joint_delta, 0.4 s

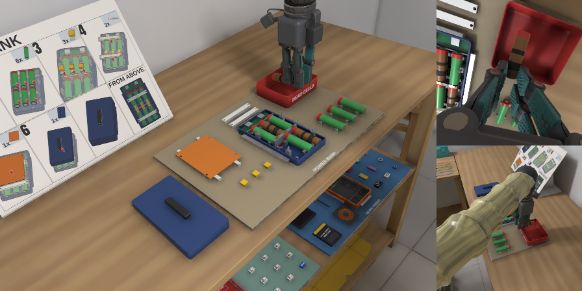R joints 114 14 71 85 -66 -81 43, 779 98 81, 0 -1 -100, 37 -93 0, 17. Torso joints 438. Camera 103 533 556, 73 -24 -64, -39 -92 -9

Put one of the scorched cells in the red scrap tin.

R491499502502492503515492
